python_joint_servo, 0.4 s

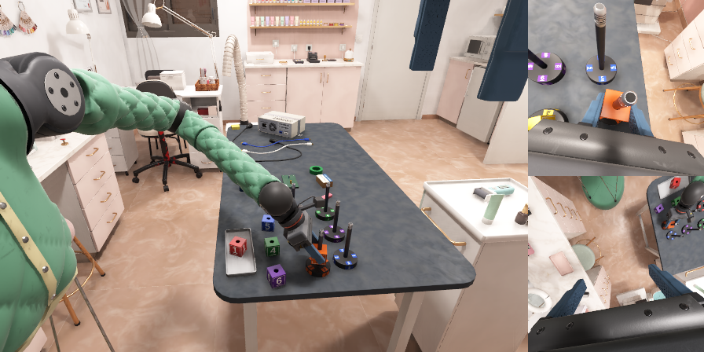R joints 115 28 -86 106 -65 98 -99, 642 19 607, 0 0 -100, 0 100 0, 110. L joints 10 72 -39 126 29 -53 -126, 620 410 58, 60 -6 -80, -9 -100 0, 40. Torso joints 753. Camera 509 -239 642, -6 88 -47, 100 6 -1
right.servo_j([2.007, 0.493, -1.509, 1.855, -1.127, 1.711, -1.735])
right.gripper.move(0.110)
left.servo_j([0.170, 1.261, -0.673, 2.200, 0.500, -0.929, -2.196])
left.gripper.move(0.040)
torso.move(0.753)

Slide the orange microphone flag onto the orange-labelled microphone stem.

left.servo_j([0.161, 1.243, -0.685, 2.177, 0.477, -0.914, -2.197])
left.gripper.move(0.062)
